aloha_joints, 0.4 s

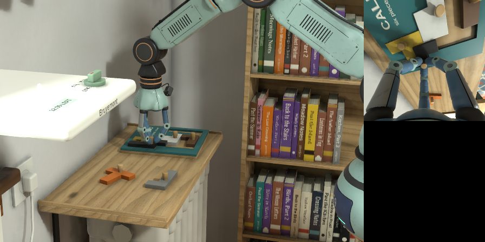R joints 22 41 79 3 52 -142, 530 -225 881, -1 -2 -100, -48 88 -2, 9, tips 0 -13 146, 10 5 146, -11 6 146. Torso joints 255. Camera 446 1364 1443, 0 -95 -31, -100 0 1
[0.380, 0.713, 1.377, 0.047, 0.906, -2.478, 0.06, 0.000, -0.013, 0.146, 0.010, 0.005, 0.146, -0.011, 0.006, 0.146, 0.255]

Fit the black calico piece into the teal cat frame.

[0.379, 0.721, 1.378, 0.047, 0.897, -2.478, 0.00, 0.000, -0.006, 0.143, 0.001, -0.001, 0.141, -0.003, 0.001, 0.141, 0.255]
